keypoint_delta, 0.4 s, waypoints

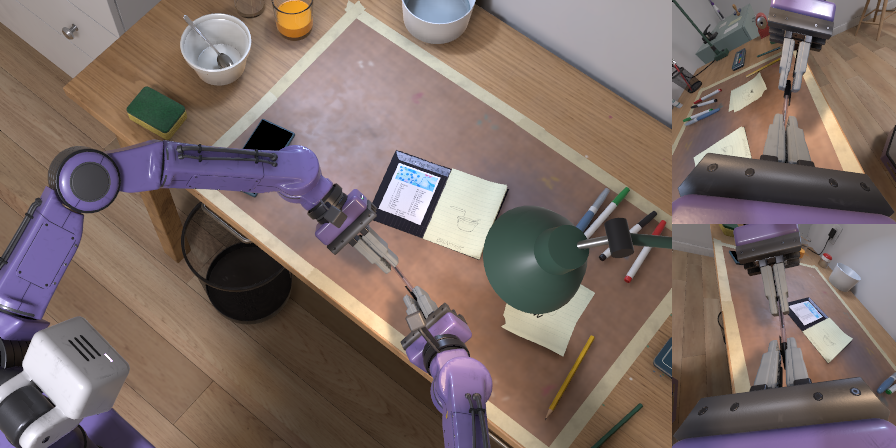R 105 1511 588, -25 48 84, 71 -50 49, 11. L 60 1511 656, 70 48 -53, -71 50 -49, 6. Camera 1605, -2 90 43, 100 2 0

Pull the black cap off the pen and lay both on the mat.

R530499455509493506493505495 L500500500504497503495503497
